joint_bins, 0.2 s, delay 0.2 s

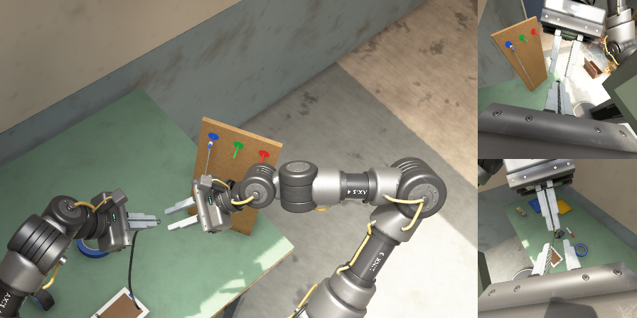R joints -8 137 44 127 -18 24 -53, 425 -135 519, 44 66 -61, 88 -43 17, 24. L joints 112 12 -62 82 -67 40 -110, 447 -89 526, -26 -78 -57, -89 42 -18, 2. Torso joints 760. Base. Camera 6 269 1698, 32 -44 -84, -66 -74 14

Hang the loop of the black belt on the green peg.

128 128 128 128 128 128 128 56 128 128 128 128 128 128 128 0 128 128 128 128
